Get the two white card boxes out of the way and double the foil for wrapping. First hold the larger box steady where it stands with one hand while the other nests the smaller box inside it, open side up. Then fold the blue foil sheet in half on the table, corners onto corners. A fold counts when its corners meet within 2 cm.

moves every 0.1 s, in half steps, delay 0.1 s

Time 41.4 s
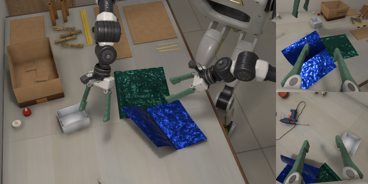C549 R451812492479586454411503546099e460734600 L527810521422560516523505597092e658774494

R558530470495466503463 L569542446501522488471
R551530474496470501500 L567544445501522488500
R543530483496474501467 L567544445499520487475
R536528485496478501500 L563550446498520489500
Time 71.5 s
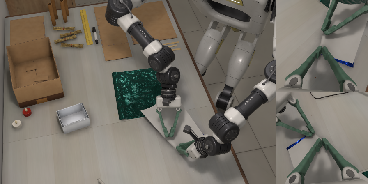C549 R524849493501579439400500499001e473756588 L535854482455577545571500571000e621764497

R497528497
R498518500
R498506500
R498486500
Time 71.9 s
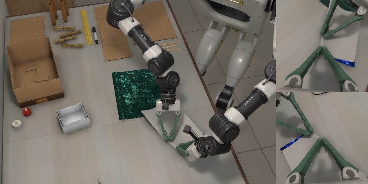C549 R524854493501579438400501499001e474759587 L535854482455577545571500571000e621764497

R498462502
R490442510
R481440522
R467460540
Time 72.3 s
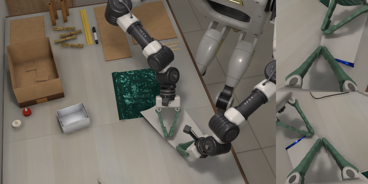C549 R523847494501579438400500499001e471754588 L535854482455577545571500571000e621764497

R459486554
R460498552
R469502540e468492532
R483502521
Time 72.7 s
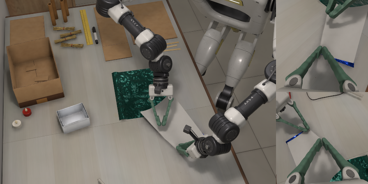C549 R516842503501579438400500499001e462750597 L535854482454577545571500571000e621764497

hold
hold
hold
hold
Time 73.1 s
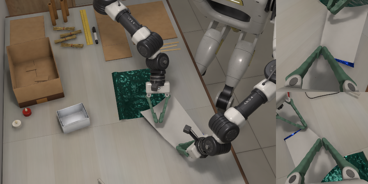C549 R513842507501579439400500499001e459749599 L535854482455577545571500571000e621764497

R498516500
R498532498
R498540498
R498536498
R498532500
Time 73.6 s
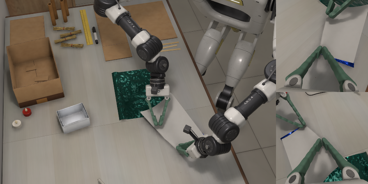C549 R513847507501579439400500499001e460753599 L535854482455577545571500571000e621764497

R498528500
R498526498
R498524498
R498514498
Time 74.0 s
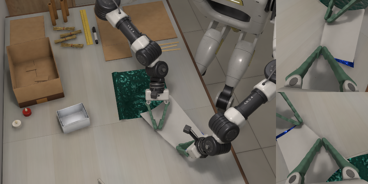C549 R513853506501579439400500499001e460757598 L535854482455577545571500571000e621764497

R498504500
R498484500e498482500
R498460502
R494440507
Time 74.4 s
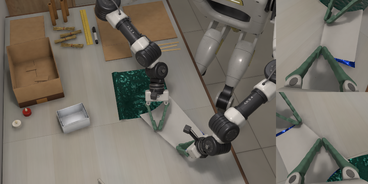C549 R512853506501579439400500499001e460757598 L535854482455577545571500571000e621764497

R486436517
R471456537
R458480550
R460498551e460488549
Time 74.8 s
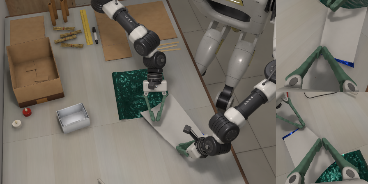C549 R509841510501579438400500499001e455749603 L535854482454577545571500571000e621764497

R469500540
R485502521
R494502507
hold
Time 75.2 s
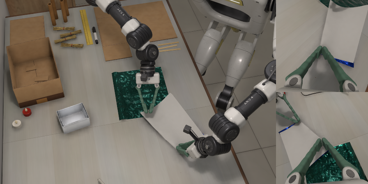C549 R503840519501579438400500499001e449748611 L535854482454577545571500571000e621764497

hold
hold
L502492500
L502480500
